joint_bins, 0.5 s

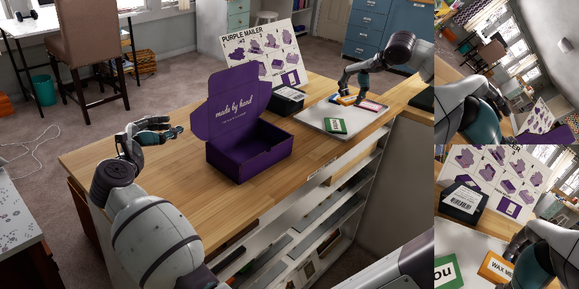R joints 16 58 1 114 39 -72 36, 613 -508 77, 2 0 -100, 97 -26 2, 45, tips 21 24 153, 30 89 155, 6 90 154. L joints 36 27 -1 86 100 -60 25, 760 218 179, -5 -100 -5, -100 5 8, 40, tips 21 -28 153, 30 -88 154, 6 -88 154. Torso joints 531. Base. Camera 105 647 652, 61 -56 -57, -68 -74 0

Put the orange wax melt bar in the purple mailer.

151 141 115 134 182 135 69 66 128 128 128 128 128 128 128 128 128 128 128 128 128 128 128 128 87 128 128 128 128 128 128 128 128 128 128 128 128 128
